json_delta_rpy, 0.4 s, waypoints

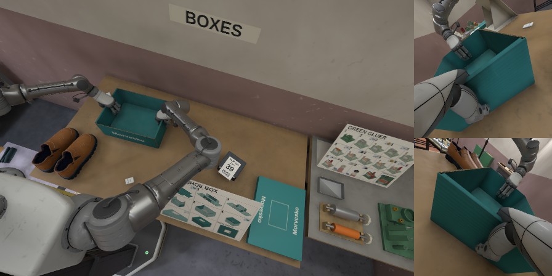R 627 -142 48, 0 -1 -100, -3 100 -1, 5, tips 16 36 134, 26 57 136, 6 57 134, -11 57 132. L 627 187 51, 0 0 -100, 0 100 0, 7, tips 17 -41 132, 24 -64 136, 6 -64 135, -12 -65 131. Base. Camera 97 -447 1062, 46 3 -89, 23 -97 9

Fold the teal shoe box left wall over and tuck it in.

{"right": {"position": {"x": -0.3, "y": -1.6, "z": -1.6}, "rotation": {"roll": 0.6, "pitch": 0.1, "yaw": 0.0}, "grip": 0.00, "thumb": {"thumb_x": -3.0, "thumb_y": 15.9, "thumb_z": -5.6}, "index": {"index_x": -2.0, "index_y": -7.1, "index_z": -2.2}, "middle": {"middle_x": 0.2, "middle_y": -4.1, "middle_z": -1.8}, "ring": {"ring_x": 0.3, "ring_y": -3.4, "ring_z": -1.9}}, "left": {"position": {"x": -0.1, "y": 1.1, "z": -13.9}, "rotation": {"roll": 0.2, "pitch": 0.1, "yaw": 0.0}, "grip": 0.08, "thumb": {"thumb_x": 0.0, "thumb_y": 0.9, "thumb_z": 0.0}, "index": {"index_x": -0.5, "index_y": 0.8, "index_z": -0.3}, "middle": {"middle_x": -0.2, "middle_y": -0.3, "middle_z": 0.0}, "ring": {"ring_x": 0.0, "ring_y": -0.5, "ring_z": -0.1}}, "base": {"forward": 0.0, "left": 0.1, "turn_left": 0.0}}
